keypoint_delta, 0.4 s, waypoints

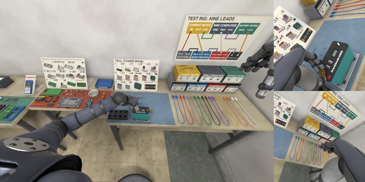R 316 179 223, 0 100 0, 34 0 94, 96, tips 15 -12 123, 21 106 124, 4 106 125, -13 107 122, -28 104 102. L -22 617 433, -1 100 0, -58 0 -82, 14, tips 16 -32 123, 23 -61 125, 6 -61 124, -10 -40 58, -21 -40 53. Base. Camera 740, 0 71 70, 100 0 0

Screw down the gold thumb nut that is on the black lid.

R501501501 L499502501500501523502500476t499488497i499507498m500502499r500500499l500499499 B500500500
